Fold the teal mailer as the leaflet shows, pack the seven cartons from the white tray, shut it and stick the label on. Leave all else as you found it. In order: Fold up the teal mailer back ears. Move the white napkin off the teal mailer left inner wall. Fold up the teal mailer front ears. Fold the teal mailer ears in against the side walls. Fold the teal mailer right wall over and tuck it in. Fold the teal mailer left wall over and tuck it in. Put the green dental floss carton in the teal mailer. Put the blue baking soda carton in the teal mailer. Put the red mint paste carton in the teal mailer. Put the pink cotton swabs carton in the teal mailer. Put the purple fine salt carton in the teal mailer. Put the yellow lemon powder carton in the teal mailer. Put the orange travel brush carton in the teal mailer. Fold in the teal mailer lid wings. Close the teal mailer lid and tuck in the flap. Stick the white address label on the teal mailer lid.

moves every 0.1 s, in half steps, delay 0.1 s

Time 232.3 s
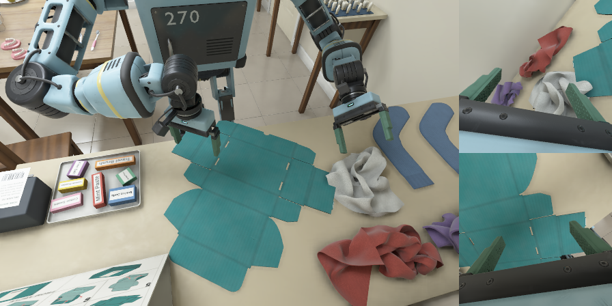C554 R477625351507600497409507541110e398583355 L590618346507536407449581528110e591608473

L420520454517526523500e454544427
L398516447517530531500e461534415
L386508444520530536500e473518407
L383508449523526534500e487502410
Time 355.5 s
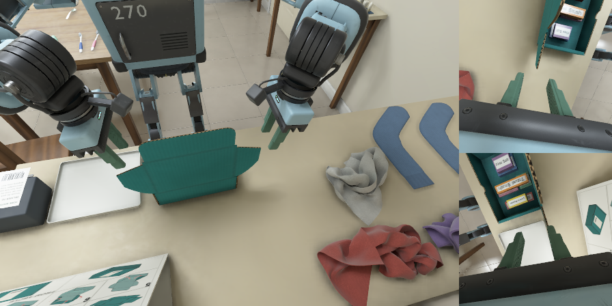C554 R442599322517598505518502402040e366564354 L521599336483598498476498597040e560555410

R501504482498492501500 L481504493
hold
R501500502
R500502500500500500500
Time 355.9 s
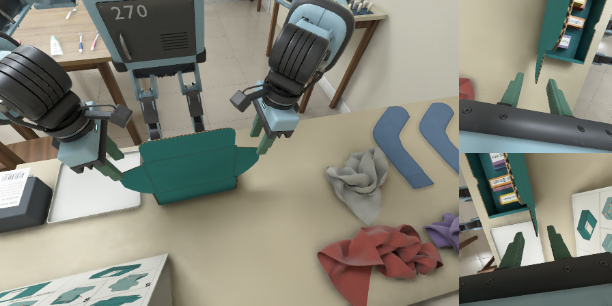C554 R442600317516599506525502403040e369562353 L516600335483598497476498597040e556556406

hold
R502514500500500500497 L498512500500500500497e500498500
R505534503 L491534502e498508500
R509552504500500500497 L485550502500500500497
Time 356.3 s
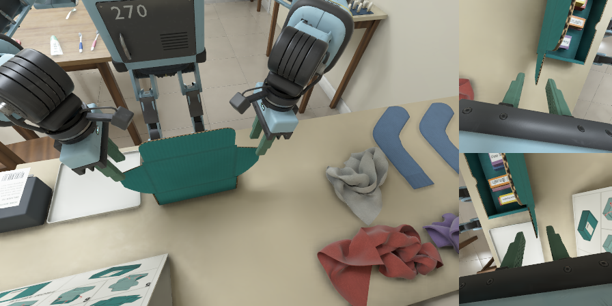C554 R442602317516599506525502403037e369563354 L516602334483598497476498597037e556556406

R509556504 L483556502
R505542503500500500497e500514502 L487540501500498500497
R501520502 L493520502
R500502500
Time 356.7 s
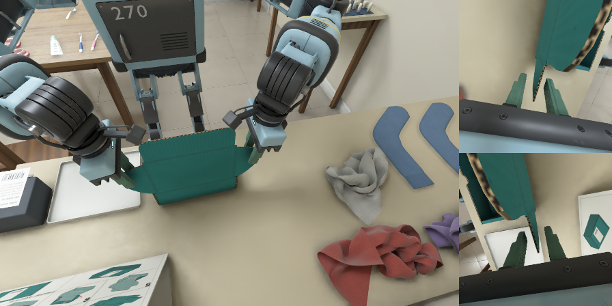C554 R444612318516599506525502403031e370568354 L513612335483598498476498597031e555560406

hold
R500502500500500500497 L500500500500502500497
R500502500
R500500500500500500497 L500500500500500500497
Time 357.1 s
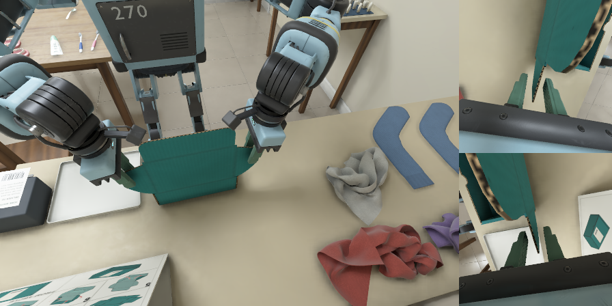C554 R444612318516599506525502403028e370567354 L513612335483598498476498597028e555561406

hold
R500500500500500500497 L500500500500500500497
hold
R500500500500500500497 L500500500500500500497
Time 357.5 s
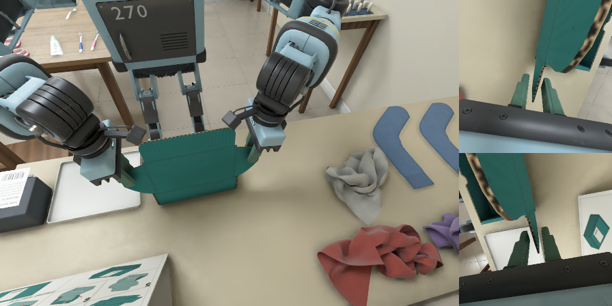C554 R444612318516599506525502403022e370567354 L513612335483598498476498597022e555561406

hold
R500500500500500500497 L500500500500500500497
hold
R500500500500500500497 L500500500500500500497
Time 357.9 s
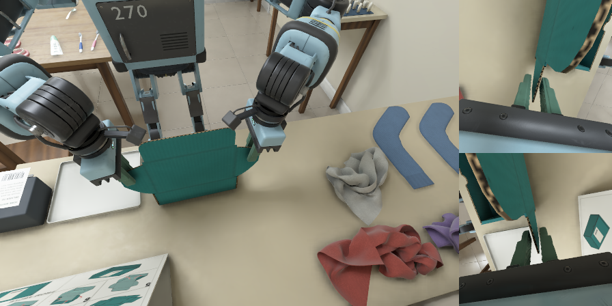C554 R444612318516599506525502403016e370567354 L513612335483598498476498597016e555561406

hold
R500500500500500500497 L500500500500500500497
hold
R500500500500500500497 L500500500500500500497
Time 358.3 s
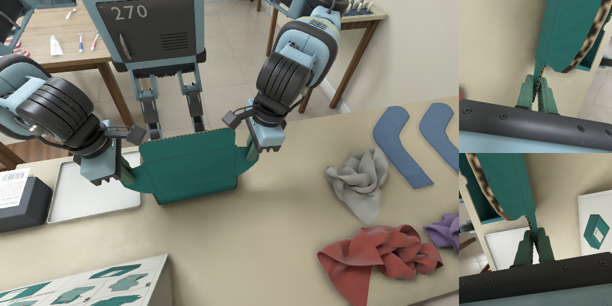C554 R444612318516599506525502403010e370567354 L513612335483598498476498597010e555561406

hold
R500500500500500500497 L500500500500500500497
hold
hold
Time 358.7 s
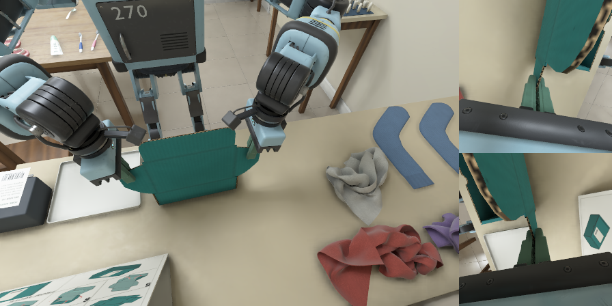C554 R444612318516599506525502403002e370567354 L513612335483598498476498597002e555561406

hold
R500500508500528500500 L496500507500472500500
R500500516500556500507 L492500516500444500507
R500500523498566500500 L489500520500434500500e518498519
R502500523500566500500 L485500519500434500500
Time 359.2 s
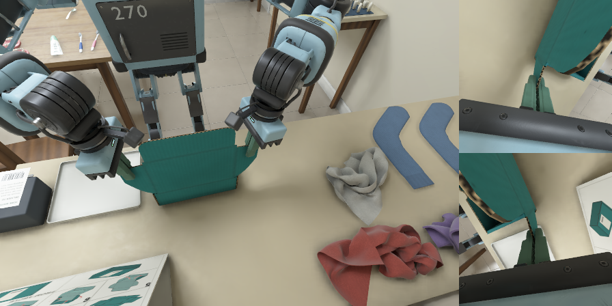C554 R443612321517599501499502400002e368569355 L512612337485599493451499587002e557561408

R507500522502566500500 L484498515502434500500
R509500521502568500500 L482500514502434500500
R514498520500568500500 L481498512500434498500
R514498520500566500500 L479498511500434498500
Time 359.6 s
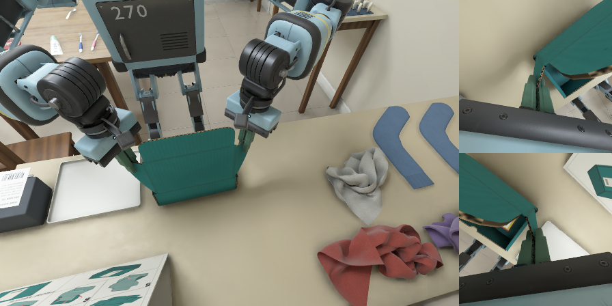C554 R444612325515599493451501413002e366571356 L509612341490599486416499554002e559561410

R516500518500566500500e521504499 L478498507502434500500e489498487
R519500515500566500500 L476500504502434500500
R521500514500566500500 L477500502500434500500
R521500516496564499500 L476500504496436499500
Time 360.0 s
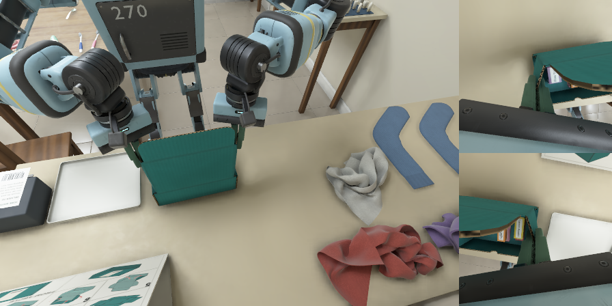C554 R448612328509599487416500446002e370573356 L505612342498599484400499507002e557562408

R515504520489556495500 L475504508486446499500
R510510525480542491500 L478508515478460497500
R503514530470522488500 L484514523468478494500
R499518531464508489500 L489516528463492493500
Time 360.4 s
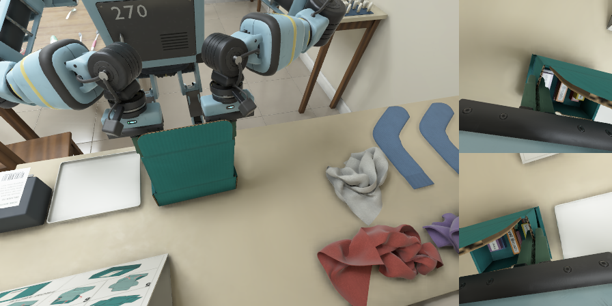C554 R450614332505596473402500481002e373577357 L501613344508596473405500470003e555564407

R497520530462500488500e470522511 L491520529461500492500e520518528
R495522530462498488500e472522512 L491522527461502492500
R495526528461500490500e478526515 L489524526463502491500
R496528526461500490500 L490528524463502491500
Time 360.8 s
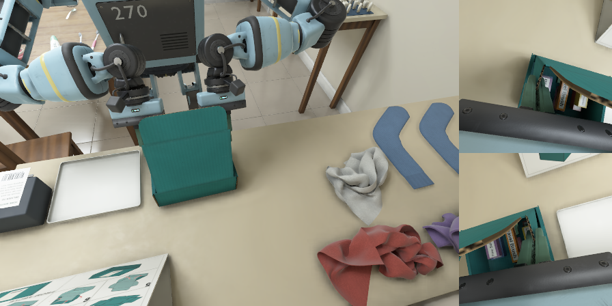C554 R449618338512583446402502482002e367582360 L499617350515583447405498469003e559569413

R497530522461498490500 L491528520461502492500
R497532522462498488500 L493532521461502492500
R498532518462500488500 L493532519461502492500
R498534516461500490500e499534520 L494532515461502492507e489546520
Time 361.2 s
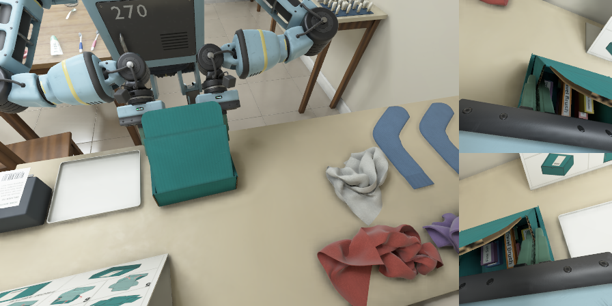C554 R447624343518563424402504481002e364589364 L498624355521563425405496470003e559578418

R499534514461500490500e503532519 L493534513461502492500e485546517
R499532512463500491500e505530520 L493532511465502493500e483544516
R500520508477498494500 L494522509479502495500e489528512
R501508504492498498500 Le497508503
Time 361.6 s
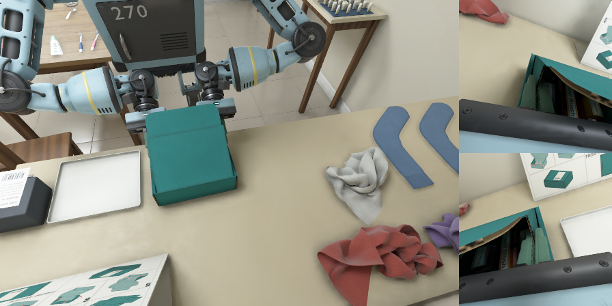C554 R447631345521539410402505479002e364596369 L497630357524539411404494471003e556588422

hold
hold
R498498500500492510526 L501500502504508491525
R496498499499488518500 L503498503508514484500
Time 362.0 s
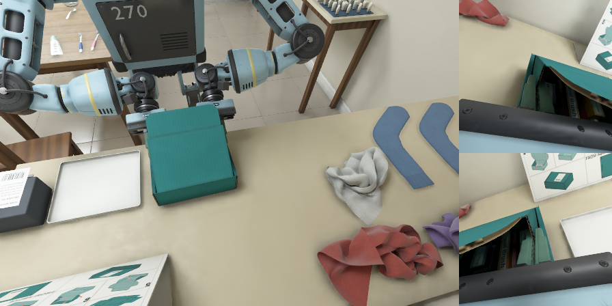C554 R447631345522537410402505479002e364597369 L497631357525538411404495472003e556589422

R496496501499492514500 L503498503505512487500
R497496505 L502496507
R492488525 L496490526
R487480542e499504504 L489480543e501502504
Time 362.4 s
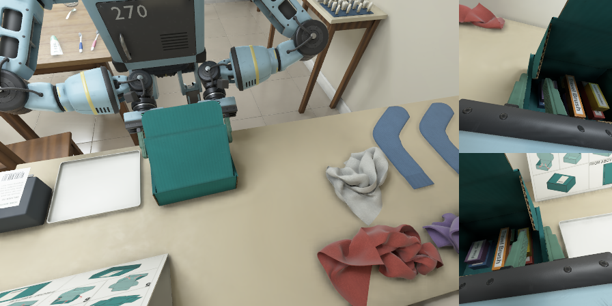C554 R446630347523539411404497474028e363595368 L498630359521539410403503478028e558587423

R485478552e501504502 L489476553e501504504
R488478548500500500500 L490478549e499506506
R493488529 L495488530
R498496510
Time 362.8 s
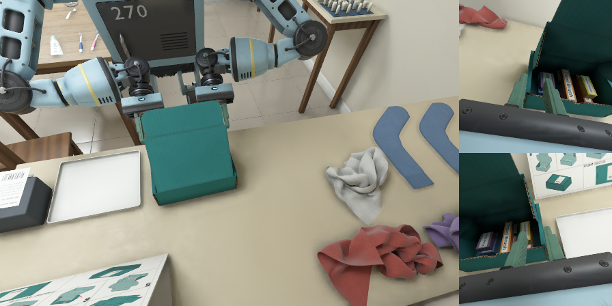C554 R443626357524539411404497473028e363596369 L495625369521539410402503478028e558588424

hold
hold
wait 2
L498500501
hold
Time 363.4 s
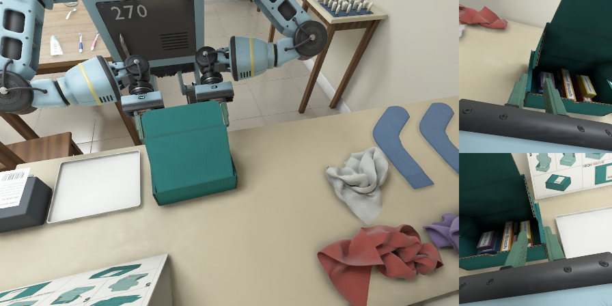C554 R443626357523539411404497474028e364597369 L495625370521539410403503478028e558588424

hold
hold
R495468505521500505516 L521490491512516495494
R491434512543502509500 L540480481523534489500
R489418518549502510500e508466477 L550474480526540486494
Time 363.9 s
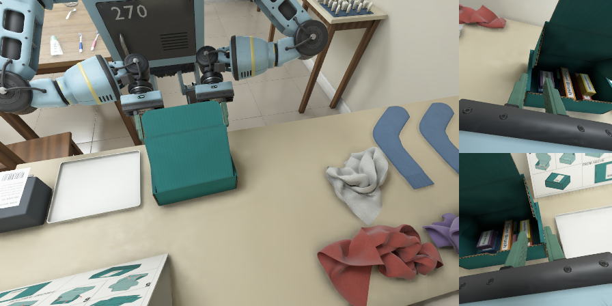C554 R442624358522545413404497474031e363596369 L496625369518541411402505482023e561585426

R491426518548502512500e519462472 L548478483526540486500
R498432510545500511500e527438459 L543480484523538489494
R503440503541500510500e525424457 L539482485521532491500
R514444493539502510500e526420461 L537486485521532489497
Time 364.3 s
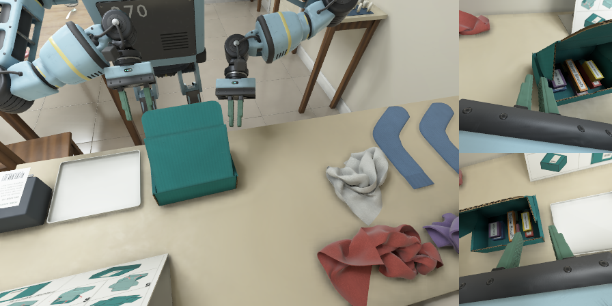C554 R441607361517573434404499474044e366586362 L506619365498557418402515513011e575564438

R536444478541502510500e534408463 L536486478524536487500
R552448464543500511500e539398467 L534490471526538488497
R558450457541500510500e541398475 L527494466525538490500
R558458457537500509500e543406484 L520500462525536490500
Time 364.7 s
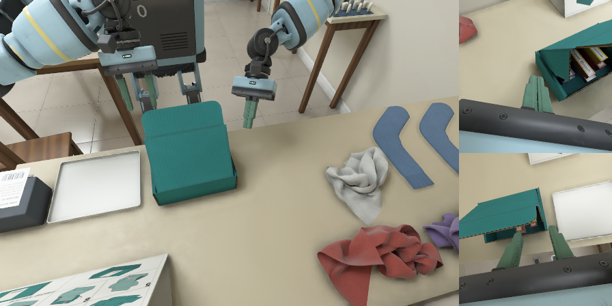C554 R448595357511591459403500474044e373567354 L514616360484571431410518540000e578550443

R565474465529500507500e553420493 L514504454523534489500
R569490470523500506500e562440501 L507510448523534489500e470460431
R565510487514500503500e561472505 L502514441524534487500e467486426
R553534511 L499518438526536488500e462510422
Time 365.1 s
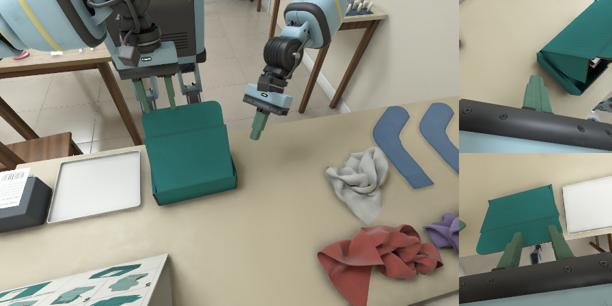C554 R462589348505598481403500475044e384550352 L517616350474582450425515564000e574538432

R532554537496500499500 L493520436526538488500
R506558557491500496500 L484516434525540490500
R485570568491500496500 L465522442525538490500
R480574563490500498500 L437520453521534491500
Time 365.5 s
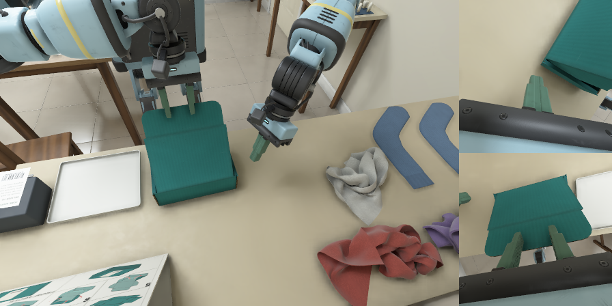C554 R469598355505598480403500475044e391553353 L516620336471592474447507585000e564542414

R484576556492500498500 L417518469517530490500e413514418
R488578547 L407518483515524491500e414510431
R491576537 L405518491512520493500e418512442
R494570525498500500500 L407520493512518495500e421516453
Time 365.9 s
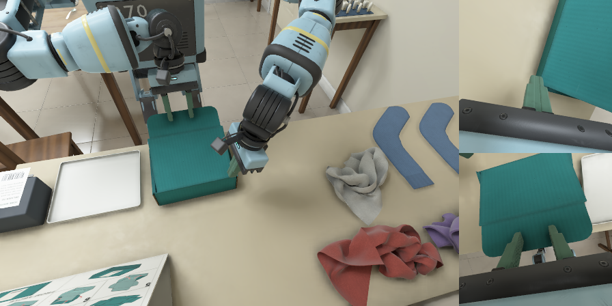C554 R466615367506597475403500475044e390563355 L500624329473596494468496595000e545546397

R496564517494500499500 L414522497509514496500
R497560514492500498500 L428526500
R498548510 L448528501500502498500
L471534501
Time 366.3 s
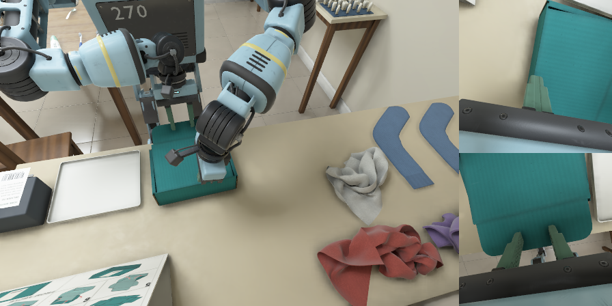C554 R464629371507595471403500475044e391571357 L481629328476597503477491597000e530550388

R500512500495500497500 L488528499
R500520498483500494500e505504503 L498516501
R501530496473500493500
R504530491467500492500
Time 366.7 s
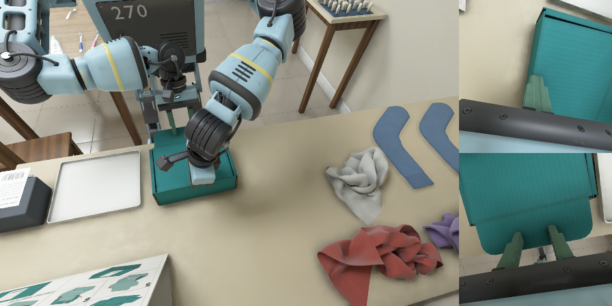C554 R464634372509593465403500475044e391573358 L477634328476597503477491597000e527553387

R505528487464500489500
R504524483462500488500
R504518483468500490500
R503510488483500494500e511504505
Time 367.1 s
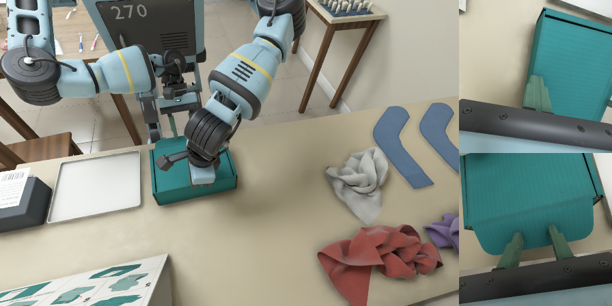C554 R465640370515580442403500475044e395577360 L477634328477597503477491597000e527553387

R502504492
hold
R501502494500500500500
R501498496506500501500
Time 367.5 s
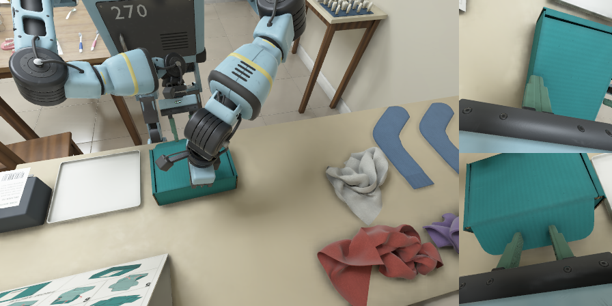C554 R465641369517575436403500475044e397578361 L477634328477597503477491597000e527553387

R499488504517500504500
R496478507527500507500 L500504492
R496470507531500508500 L505496472
R498460508533498508500 L510498461
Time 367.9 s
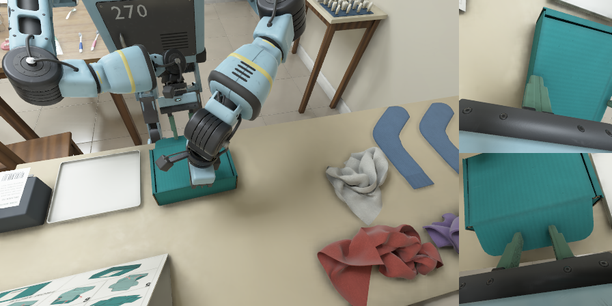C554 R465638371514582444403500475044e395577360 L477634327476597504477491597000e526553387

R497448512531498508500e487466484 L509510465
R495438519531500508500e491464485 L505528481
R493426527531500510500e494466490 L501540496
R492418533529500509500e500468492 L498536510
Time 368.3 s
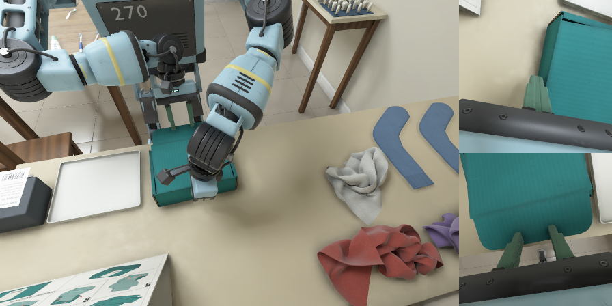C554 R464628373509593465403500475044e391570356 L479636321476597504478491597000e520558385

R488418540525500506500e504468493 L495524519
R489436536517500504500 L497516520
R495466519
L499504504
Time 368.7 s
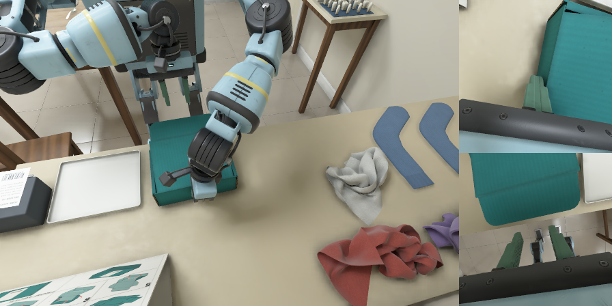C554 R462611381505598482403501474044e392564355 L478642323476597503477491597000e521560386

hold
hold
R500540498509500504500
R500576494515500506500
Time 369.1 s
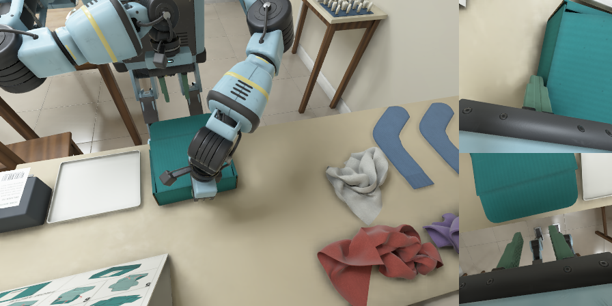C554 R462610382505599484403500474044e392564355 L478642324476597503477491597000e522560386

R502578484514500503500
R504554476510500500500
R507532471502500500500
R508518467496500499500
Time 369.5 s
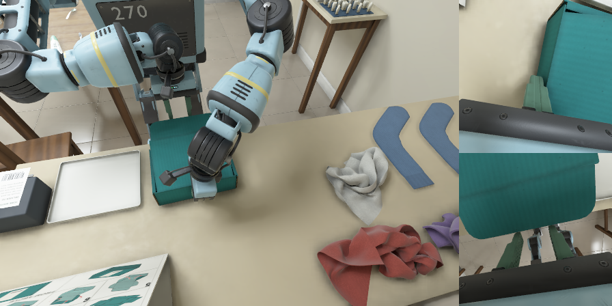C554 R462625378502600493403500475044e389572357 L478642324476597503477491597000e522560386

R512512462488500497500
R514514452484500496500
R516516446481500493500
R517518442477500492500e500492498
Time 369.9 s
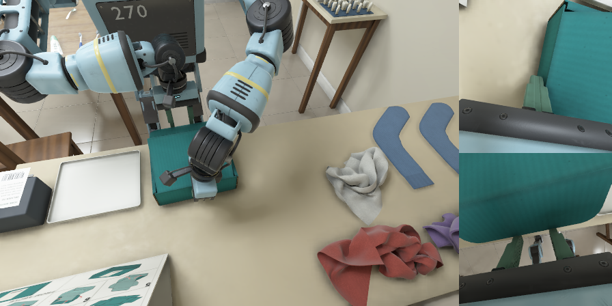C554 R464628370503599486403500474044e389572357 L479642323477597503477491597000e522560386

R517518440473500493500e502490499
R518516438471500493500
R517516440471500491500
R516516446473500491500
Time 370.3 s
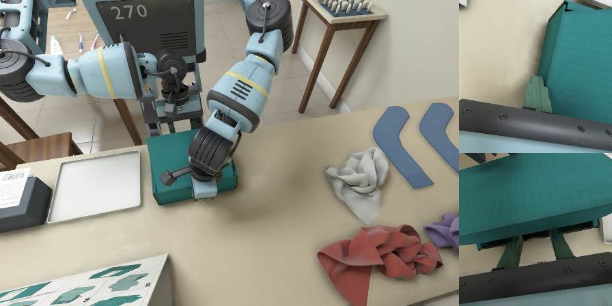C554 R468632358508594467403500474044e390571357 L479642323477597503477491597000e521560386

R508510467483500496500
R503502488
hold
hold
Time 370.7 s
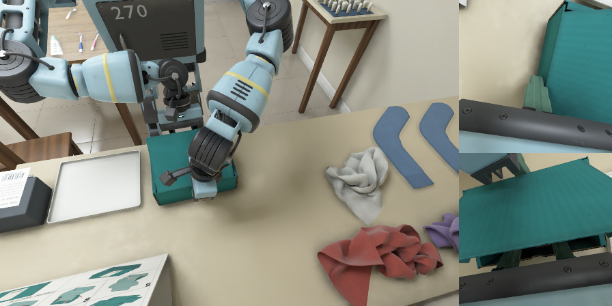C554 R469634352511590458403500475044e390572357 L479642323477597503477491597000e521560386

R490494541512500503500
R478484579523500506500e496498499
R476462589523498506500e497486495
R479442575518490509500
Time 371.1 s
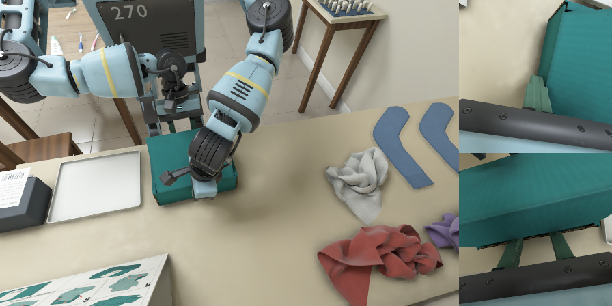C554 R466631363509594467403500474044e389572357 L478642324477597503477491597000e521560386

R485432552511468515500
R493432529502448517500
R496434516498436518500
R498440510495434519500
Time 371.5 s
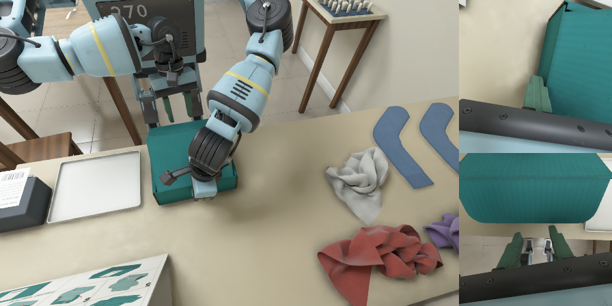C554 R464617372507596474414493449044e390565355 L478642324476597503477491597000e521560386

R500450498493434519500
R503464486491434518497
R505480470491434520500e501458496
R508492461491434520500e499464498
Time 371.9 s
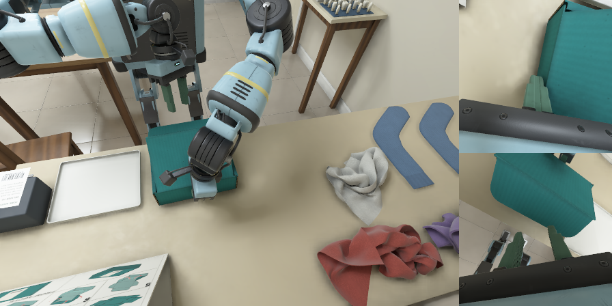C554 R465608371507596472451479415041e391554354 L478642324476597503477491597000e521560386

R512498453489436520500e499472498
R514500452489436518496e498476500
R514502452489434518500
R511500455489438518500
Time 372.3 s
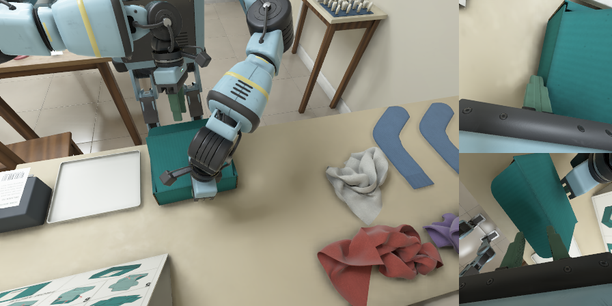C554 R467607361508595469500469405037e391547353 L478642324476597503477491597000e522560386

R507502473493462511500
R502500490497486503500
hold
hold
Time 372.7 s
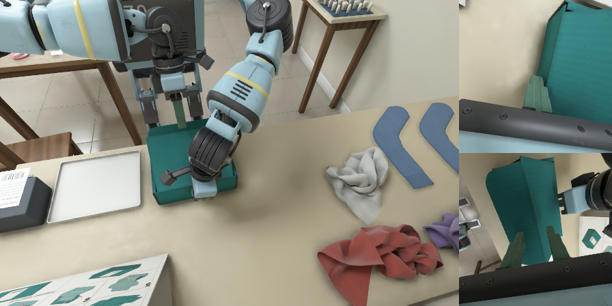C554 R468607356509594467524466409037e390545353 L478642324476597504477491597000e521560386

hold
hold
R502518500498500500500
R502536500494500499500
R500542498
